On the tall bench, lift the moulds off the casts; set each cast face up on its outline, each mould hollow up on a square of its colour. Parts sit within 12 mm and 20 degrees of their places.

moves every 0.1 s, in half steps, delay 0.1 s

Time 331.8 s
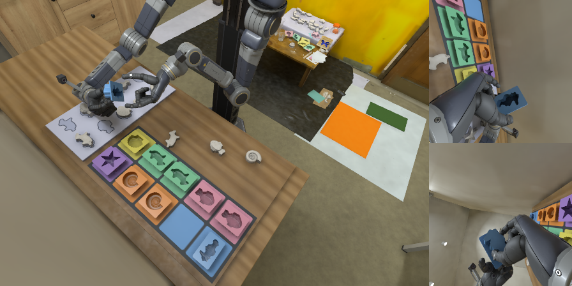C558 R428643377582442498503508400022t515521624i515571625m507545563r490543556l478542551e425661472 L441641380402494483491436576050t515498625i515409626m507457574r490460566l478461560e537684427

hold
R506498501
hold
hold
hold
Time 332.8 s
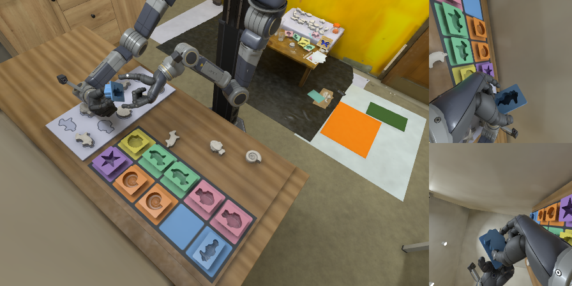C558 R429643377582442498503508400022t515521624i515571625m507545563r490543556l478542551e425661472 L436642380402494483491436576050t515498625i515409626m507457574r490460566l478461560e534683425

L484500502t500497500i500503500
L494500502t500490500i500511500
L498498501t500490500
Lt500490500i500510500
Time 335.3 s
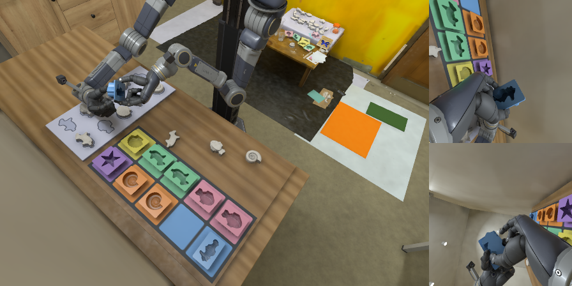C558 R426644377582442498503508400034t515513624i515580626m506543574r490540565l479538558e424658469 L433642379402494483491436576024t515481624i515427625m507455562r490458556l478458551e532683424

R472518504l500500501
R488508504l500501501
hold
R504496505
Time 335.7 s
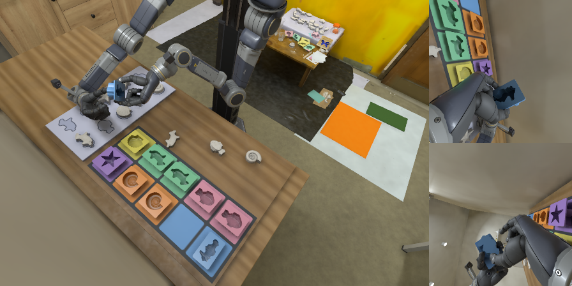C558 R421648377582442498503508400034t515513624i515580626m506544574r490540566l478539559e423651462 L432642379402494483491436576024t515481624i515427625m507455562r490458556l478458551e532683424

hold
hold
hold
hold
R507496505
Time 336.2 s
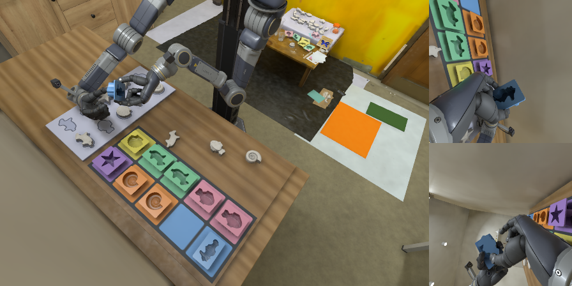C558 R421648377582442498503508400034t515513624i515580626m506544574r490540566l478539559e423651463 L432642379402494483491436576024t515481624i515427625m507455562r490458556l478458551e532683424

hold
hold
Lt502489499i501512498r500499500
hold
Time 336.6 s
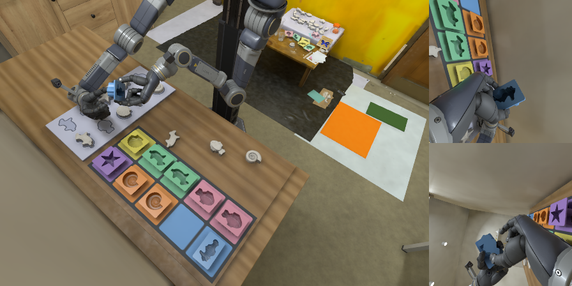C558 R421648378582442498503508400034t515513624i515580626m506544574r490540566l478539559e423652464 L433642379402494483491436576025t515481624i515427625m507455562r490458556l478458551e532683424

R502498503501500502500t500496500i501504500 L502498499
R502500509503500510500i501505500 L506498488501500492500
R502500516505502519500t500496500i500504500 L509496470502500480500
R505504522508504527500 L515494448502498470500
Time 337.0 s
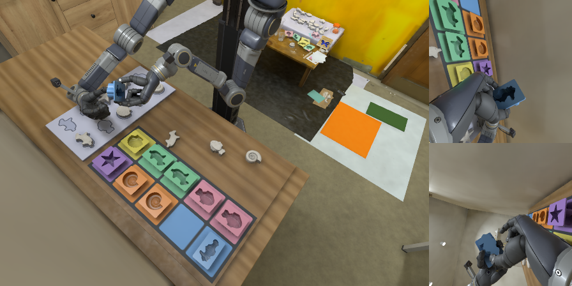C558 R421648378585447497503509400039t515510624i515584626m506544574r490540566l478539559e422655468 L433642377401499483488436576025t516481624i515427625m507455562r490457556l478458551e530681421

R505508529512504531500 L521494430503496465500
R506510533513504536500 L526496416504496463500
R506510533513504539500 L530498405506496462500
R508510532511504537500 L533502403506496462500e480448432
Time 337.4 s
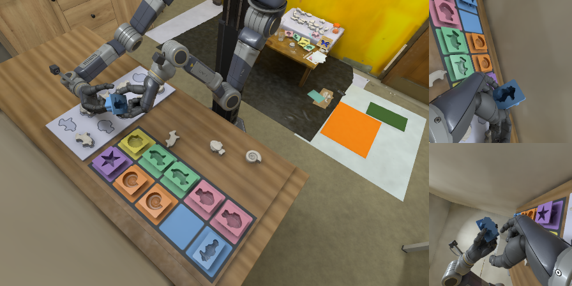C558 R422651384595469491496518402041t515509624i515585626m506544574r490540566l478539559e417660482 L437643361405525481469439573025t516481624i515427625m507455562r490457556l478458551e522672408

R509512531513504536500 L535506406503496462500e488448436
R512512529513504536500 L536512410503496462500e491452443
R513512526513502536500 L537518415504496463500
R515512522511502537500 L542522418504496463500
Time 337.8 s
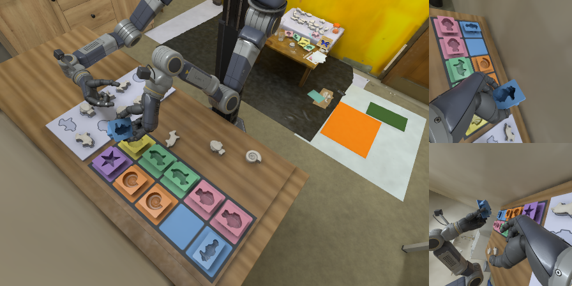C558 R424655390599497486488525404041t515509624i515585626m506544574r490540566l478539559e414662491 L445646340417551480451448570025t516481624i515427625m507455562r490457556l478458551e520662396

R515510519511504537500 L545528421503496462500t500489498
R518510516513504536500 L547534424503496462500
R520512512513504536500 L550540430504496463500
R522512508511502537500 L552546434504496463500
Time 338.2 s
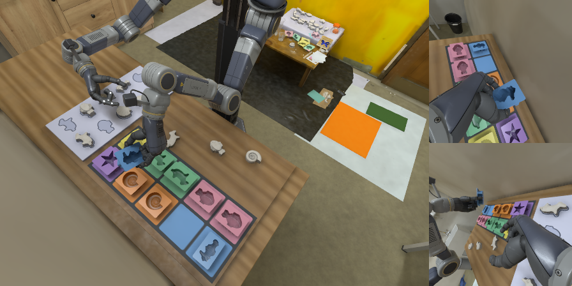C558 R427659394596525485477529407041t515509624i515585626m506544574r490540566l478539559e412661497 L455654323435573481437462567024t516480624i515427625m507455562r490457556l478458551e521653388

R523512507513502536500 L554552437503496462500
R525512503513504536500 L557558440501496463500e510472477
R526514500511504537500 L557560443501496463500
R528514496511504537500 L554556449504496463500
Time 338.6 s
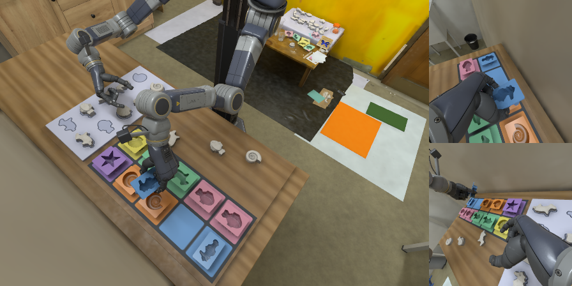C558 R431664395585551486467530411041t515509624i515585626m506544574r490540566l478539559e408657499 L468667309459589481427480565023t516479623i515428625m507455562r490457556l478458551e523647384

R529512495513504536500 L546548458503496465500
R528510496512504534500 L533536471501496469500
R523510497512504534500 L524526481501498476500
R520508497511502530500 L514512492500498487500
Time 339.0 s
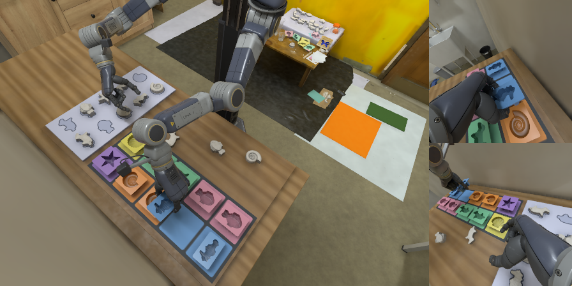C558 R436667393567573489456528415041t515509624i515585626m506544574r490540566l478539559e405651495 L478677300483597483422497562023t516479623i515428625m507455562r490457556l478458551e519641382

R516504498509502524500
L500496503500500500500
R504498502501500504500
L501498504
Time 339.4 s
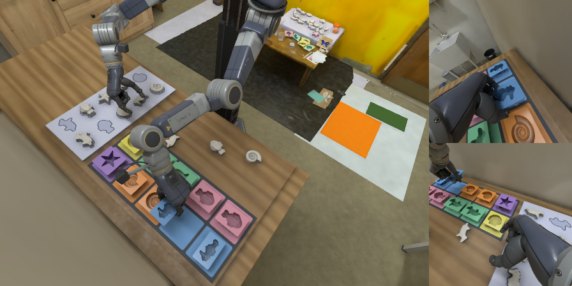C558 R438669393556582492451526417041t515509624i515585626m506544574r490540566l478539559e404647491 L479678299486598484422499562023t516479623i515428625m507455562r490457556l478458551e518640382

hold
hold
hold
Lt500491499i502512498
R498500501 L502496503
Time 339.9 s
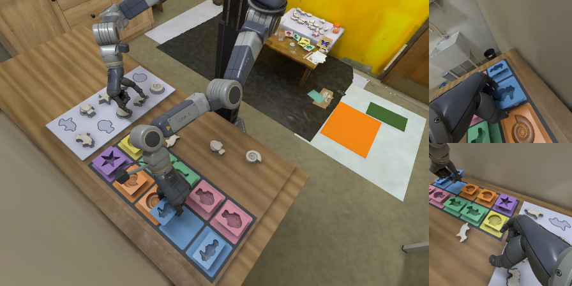C558 R438669393556583492451525417041t515509624i515585626m506544574r490540566l478539559e404647491 L479678299486598484422499562023t516479623i515428625m507455562r490457556l478458551e518640382

R498502501
hold
hold
hold
B500504499
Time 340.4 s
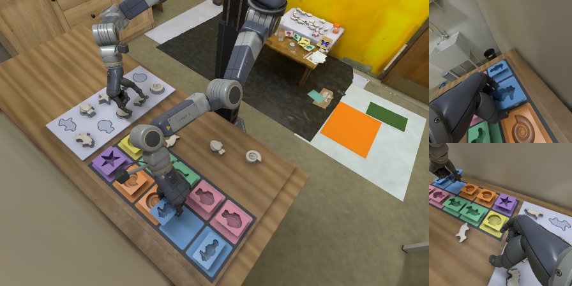C558 R438669393556583492451525417041t515509624i515585626m506544574r490540566l478539559e404648491 L479678299486598484422499562023t515480623i516428625m507455562r490457556l478458551e518640382

B499516498
B498529497
B497535497
B497528498
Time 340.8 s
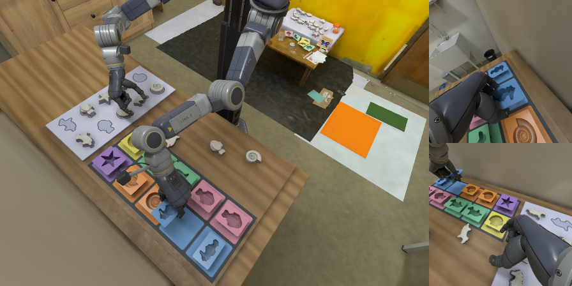C558 R443669389556582492451525417041t515509624i515585626m506544574r490540566l478539559e413648486 L483678295487598483422500563023t515480623i516428625m507455562r490457556l478458551e526640376

B499514499
hold
hold
hold
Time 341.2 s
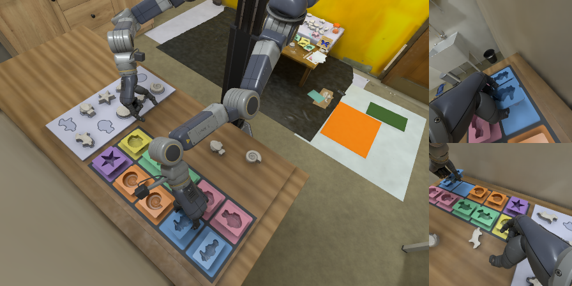C558 R449669385556583492450525417041t515509624i515585626m506544574r490540566l478539559e416648485 L489678291486598484422499563023t515480623i516428625m507455562r490457556l478458551e529640374

hold
hold
hold
hold
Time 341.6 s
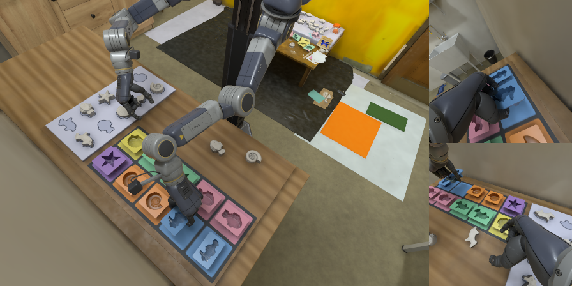C558 R448669386556583492450525417041t515509624i515585626m506544574r490540566l478539559e416648485 L488678292486598484422499563023t515480623i516428625m507455562r490457556l478458551e529640374

hold
hold
L498514504t502491499
L498532504497500500500
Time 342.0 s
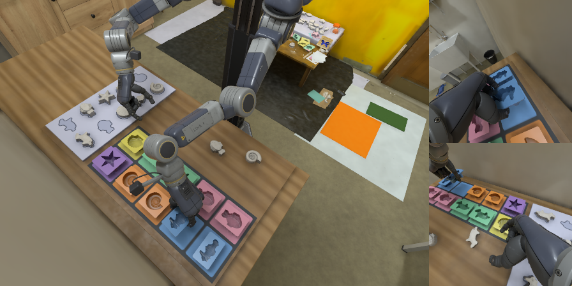C558 R448669386556582492450525417041t515509624i515585626m506544574r490540566l478539559e416648485 L488678292486598484422499563023t515480623i516428625m507455562r490457556l478458551e528640374

L499548506
L501554504
L503546503
L501530502
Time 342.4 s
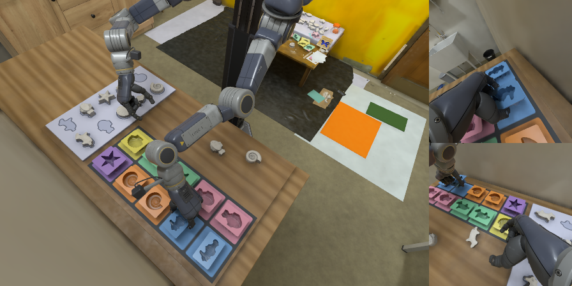C558 R448669386556583492450525417041t515509624i515585626m506544574r490540566l478539559e416648485 L488689292486598483422500563023t516480623i516429625m507455562r490457556l478458551e528643376

L501514504
L501504504
L503500503
hold
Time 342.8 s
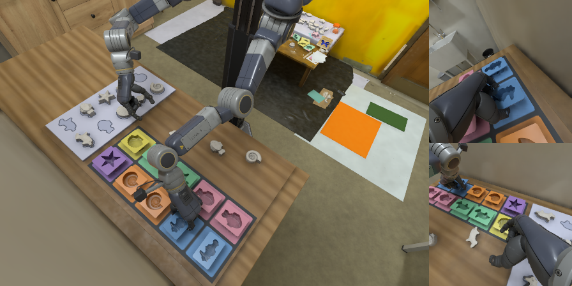C558 R448669386556583492450525417041t515509624i515585626m506544574r490540566l478539559e416648485 L487692292486598483422500563023t516480623i516429625m507455562r490457556l478458551e528644376

hold
L503500503t500495500i500506499
L503504503t501500500i500501500
Lt500501500i500499500
Lt500502500i500498500
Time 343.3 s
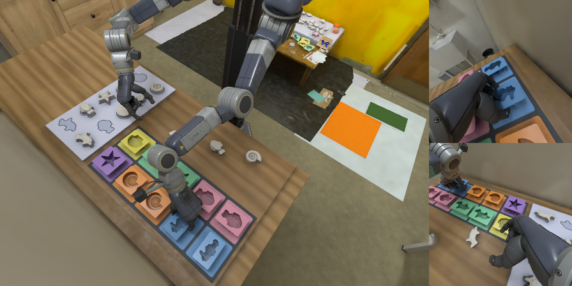C558 R448669386556583492450525417041t515509624i515585626m506544574r490540566l478539559e416648485 L487693292486598483422500563025t517482624i516427625m507455562r490457556l478458551e527644377

Lt500503500i501497500
Lt499508500i500491500m500501503r500501502l500501501
Lt499516500i500483500m500501507r500500504l501502505
Lt499513500i499486500m500502507r500501504l500501504
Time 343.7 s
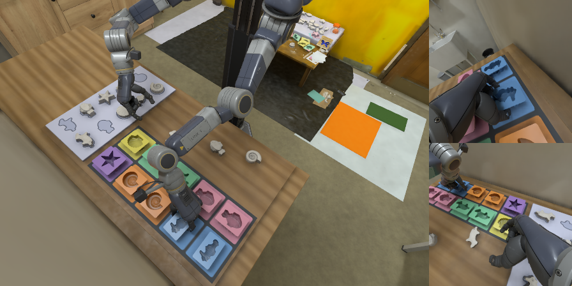C558 R448669386556583492450525417041t515509624i515585626m506544574r490540566l478539559e416648485 L487693292486598483422500563035t516488624i516420625m507456564r490458557l478459551e527644377

Lt499507500i499492500m500500506r500503504l501502504
Lm500500505r500502504l501501504
R503500500501500502500 L503496503r500502503l501501504
R509502498502500509500 L503490503r500500502
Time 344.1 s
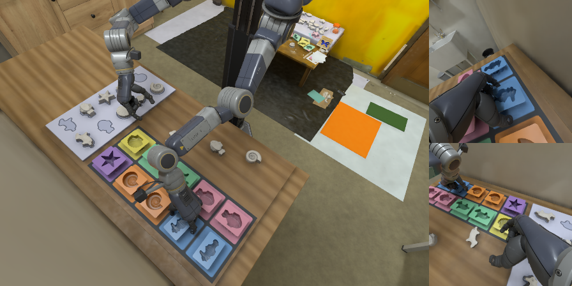C558 R448669386556583492450525417041t515509624i515585626m506544574r490540566l478539559e416647484 L487693292486598483422500563050t515498624i515409625m507457572r490460563l479461557e528644377

R517504492505502516500 L504482502m500499501r500500502
R526508487510504525500 L504466502l500500501
R535514482512504531500 L504454502r500500502
R542516476512504534500 L513450500
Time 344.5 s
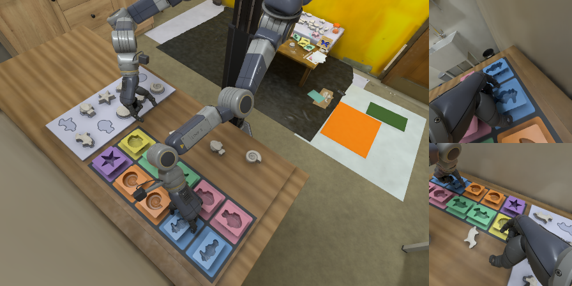C558 R452671384543590496445523419041t515509624i515585626m506544574r490540566l478539559e416642475 L487688292486598483422500563050t515498624i515409625m507456574r490460565l479461559e528643376

R544520472512504534500 L529454497
R546520474511502532500e531464421 L546462494
R546520474511502532500e542464418 L558472489
R547522472510504535500e553468416 L571480486
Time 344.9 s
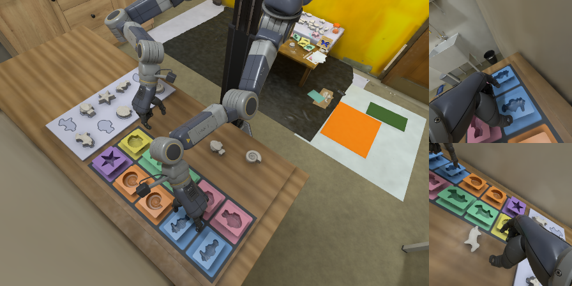C558 R460676378520598504439515422041t515509624i515585626m506544574r490540566l478539559e423635458 L495679291486598483422500563051t515498624i515409625m507456574r490460566l479461560e535645374

R546522474510504535500 L580484484
R542520476511504532500 L586486485
R536516478511504532500 L583486485
R527512486510502528500 L574488487
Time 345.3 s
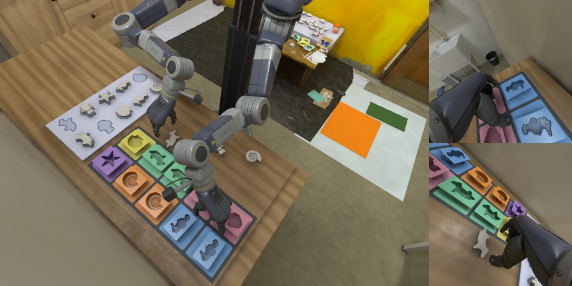C558 R469681372494599512434506425041t515509624i515585626m506544574r490540566l478539559e437630442 L512676287486598483422500563051t515498624i515409625m507456574r490460566l479461560e546650372

R518508493506502521500 L562488488
R509504498503502510500 L546490494
L532492498
L516496500
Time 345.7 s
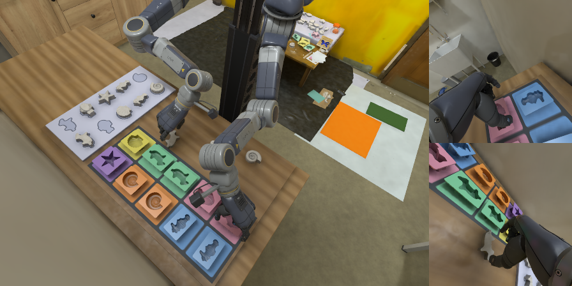C558 R472682370482597517432500426041t515509624i515585626m506544574r490540566l478539559e444629438 L525674284486598483422500563051t515498624i515409625m507456574r490460566l479461560e552651372

hold
hold
R500510503
R500524503 L500496503
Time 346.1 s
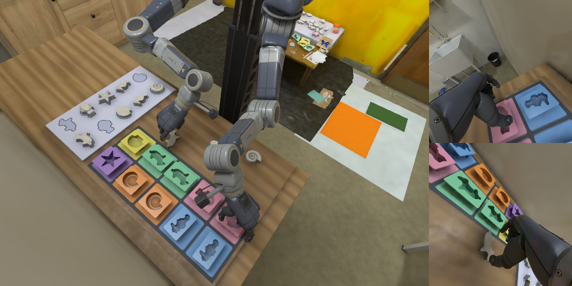C558 R472683370482597517432500426041t515509624i515585626m506544574r490540566l478539559e444630438 L526674284486598483422500563051t515498624i515409625m507456574r490460566l479461560e552651372

R500536503 Le503492495
R500540503
R501534504
R500522503t500505500i500496500
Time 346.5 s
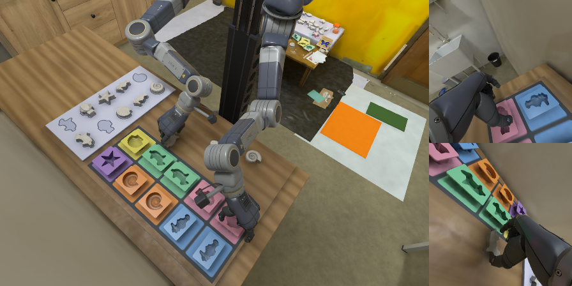C558 R472691370482597517432500426041t515509624i515585626m506544574r490540566l478539559e445634439 L526674283486598483422500563051t515498624i515409625m507456574r490460566l479461560e553651372

R500512503t500513500i500489500
Ri500489500
Rt500510500i500489500
Rt500500499i500497499r500500499
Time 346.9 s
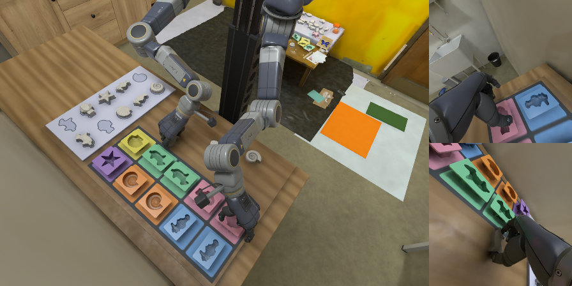C558 R472693370482597517432500426027t515518625i515577626m506544574r490540566l478539559e445634439 L526674284486598483422500563051t515498624i515409625m507456574r490460566l479461560e553651372

Rt500504499i501493499m500500497r500500497l501500498
Ri501494499
Rt501508499i501493499m500500497r500500497l501500497
Rm500500497r500500497
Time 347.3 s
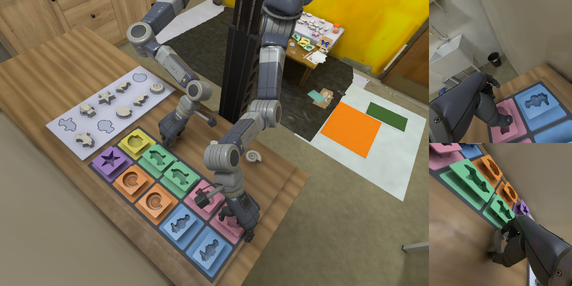C558 R472693370482597517432500426028t515517624i515575625m506544571r490540564l479539557e445634439 L526674284486598483422500563051t515498624i515409625m507456574r490460566l479461560e553651372

Rt501508499i501493499m500500497r500500497l500500498
Rm500500497r500500497l500500498
hold
R498498504m500500497r500501498l500501498
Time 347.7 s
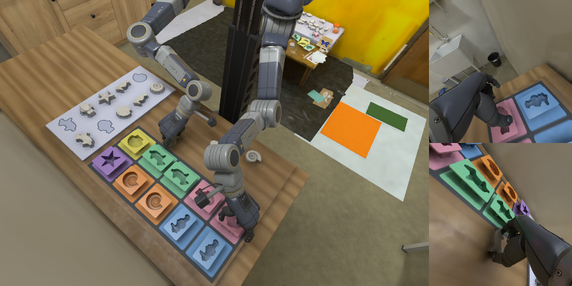C558 R472693370482597517432500426027t515517624i515575625m506544567r490540560l479539554e445634439 L526674284486598483422500563051t515498624i515409625m507456574r490460566l479461560e553651372

Re497494500
hold
Rm500501499r499501499l500501499
hold
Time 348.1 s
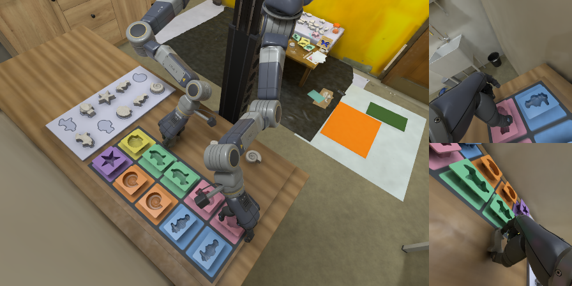C558 R471693370482597517432500426027t515517624i515575625m506544565r490541558l478541553e445634439 L526674284486598483422500563051t515498624i515409625m507456574r490460566l479461560e553651372

R500494503 L503498510502502499500t500497500i500503500
R500486503r500501499 L509500527503506497500t500492501i500507501m500500499r500499499l500500499
R500472503 L515504547502512496500t500495500i500504500m499500500r500499500l500499500
R500456503 L521506565503516495500t500496500i500504500
R491448505500496500500 L525508582505518493500t501492500i501508500m500500498r500500498l500500499
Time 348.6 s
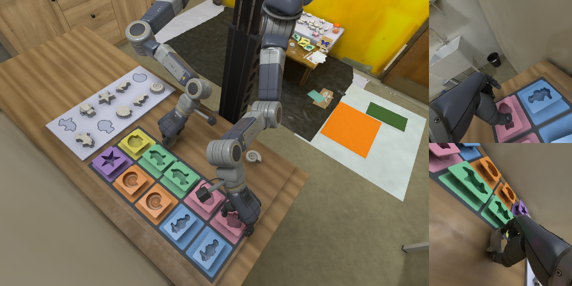C558 R471689370482597517432500426027t515517624i515575625m506545565r490542557l478541552e444632438 L528675290487598485426501568042t515492624i515414626m506456574r490459566l478461559e558658376

R478450508500488500500 L531508596505518493500t500501500i500501500m500500501r500501500l500501500
R459460510500480500500e452478526 L533510605505518493500t500502500i500498500
R438470512500472500500e434480543 L534510606507518492500r500500501
R420482513500470500500e427486556 L532512607507518492500
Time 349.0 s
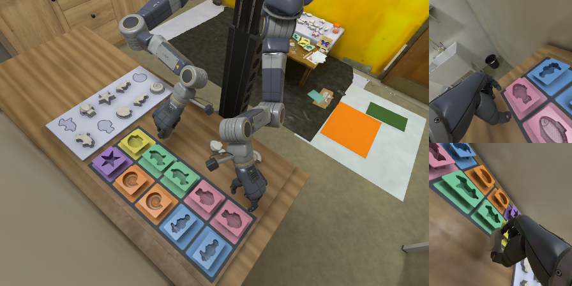C558 R465679371480597515441500419027t515517624i515575625m506545565r490542557l478541552e434627444 L535677311490599490436502577040t515491624i515416626m506456574r490460566l478461559e566671389

R407490516500470500500e426492567 L533512605507516492500
R401496518500468500500e427496579 L533510605507516492500
R399496517500468500500e436500583 L534510606507518492500
R399494517500468500500e447498578 L532510600507518492500
